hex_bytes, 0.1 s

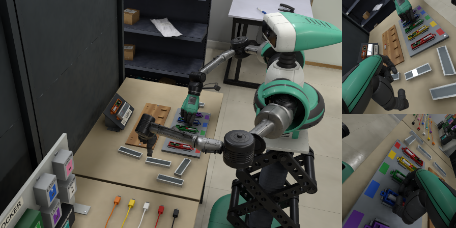R 160 1090 1481, -1 100 0, -26 0 -96, 2, tips 17 35 103, 18 61 108, 7 43 74, -10 41 64, -21 39 58. L -23 987 1157, 0 100 0, -6 0 -100, 25, tips 16 -19 106, 16 -74 108, 7 -44 74, -10 -40 66, -21 -39 59. Base. Camera 1946, 3 57 82, 100 -6 0

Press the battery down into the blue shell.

7FF7FF7CA800800800F4B800800800800800800800800800800800800800800800800800800800800800BCD800800800800800800800800800800800800800800800800800800
